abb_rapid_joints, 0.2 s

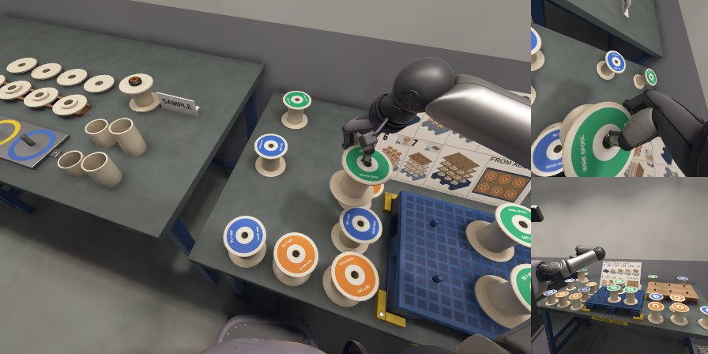R joints 123 60 68 112 -81 -72 20, 457 -162 239, -24 -18 -96, 83 47 -29, 17, tips 13 15 104, 18 45 105, 4 44 105, -11 38 102. Torso joints 713. Base. Camera 123 3 635, 57 4 -82, 7 -100 0
MoveAbsJ [123.4,60.3,67.5,112.4,-81.1,-72.3,19.6], vmax, fine, tool0;
g_MoveTo 17.3;
Set_thumb [13.1,14.8,104.0];
Set_index [18.0,45.1,105.2];
Set_middle [3.8,44.1,104.7];
Set_ring [-10.7,38.5,101.9];
Set_torso [713.1];
Set_base [0.0,0.0,0.0];

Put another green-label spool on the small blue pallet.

MoveAbsJ [125.6,70.4,65.1,112.2,-81.1,-75.7,9.5], vmax, fine, tool0;
g_MoveTo 2.1;
Set_thumb [13.2,29.7,101.2];
Set_index [17.3,37.6,101.8];
Set_middle [3.8,38.9,102.1];
Set_ring [-10.5,38.3,101.6];
